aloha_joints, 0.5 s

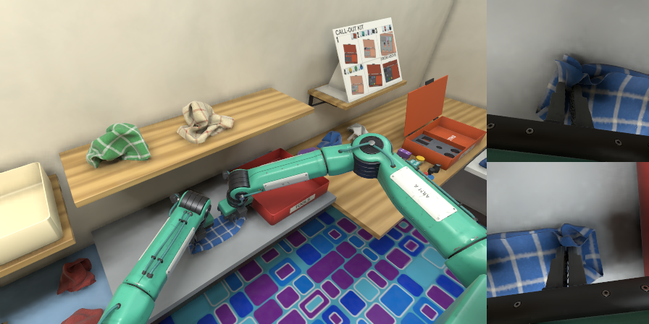R joints 101 15 -115 76 -88 64 -119, 730 -56 859, 27 0 -96, 1 -100 0, 3. L joints 82 23 -84 79 70 -83 57, 727 96 860, 25 0 -97, 1 -100 0, 8. Torso joints 547. Base. Camera 183 281 1605, 64 -46 -61, -58 -81 -1
[1.434, 0.403, -1.465, 1.373, 1.225, -1.450, 0.986, 0.08, 1.759, 0.268, -2.001, 1.327, -1.541, 1.109, -2.076, 0.03, 0.547, 0.000, 0.000, 0.000]

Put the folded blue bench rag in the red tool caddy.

[1.433, 0.402, -1.465, 1.373, 1.225, -1.449, 0.986, 0.04, 1.757, 0.279, -2.003, 1.333, -1.543, 1.106, -2.083, 0.18, 0.547, 0.000, 0.000, 0.000]
